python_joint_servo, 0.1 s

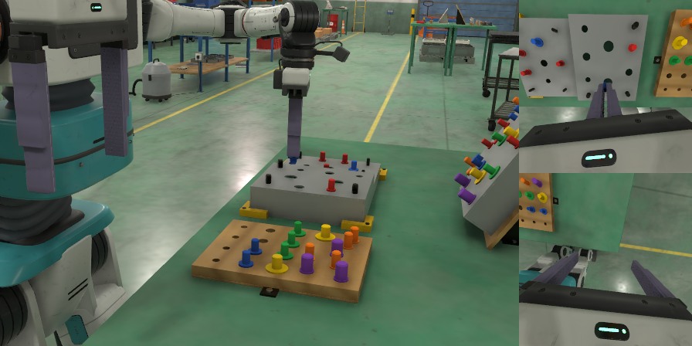R joints 120 78 -90 132 115 -107 58, 289 -309 244, 0 0 -100, 0 -100 0, 128. L joints 77 71 -73 121 -91 96 -122, 376 314 114, 0 -1 -100, 15 -99 1, 7. Torso joints 389. Base. Camera 618 -824 413, -25 92 -29, 96 27 3
right.servo_j([2.101, 1.362, -1.572, 2.304, 2.013, -1.870, 1.011])
right.gripper.move(0.128)
left.servo_j([1.342, 1.246, -1.280, 2.117, -1.591, 1.667, -2.128])
left.gripper.move(0.007)
torso.move(0.389)
base.move(0.000, 0.000, 0.000)

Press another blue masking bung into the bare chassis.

right.servo_j([2.101, 1.361, -1.572, 2.304, 2.012, -1.871, 1.012])
left.servo_j([1.313, 1.366, -1.267, 2.062, -1.591, 1.641, -2.265])
left.gripper.move(0.000)
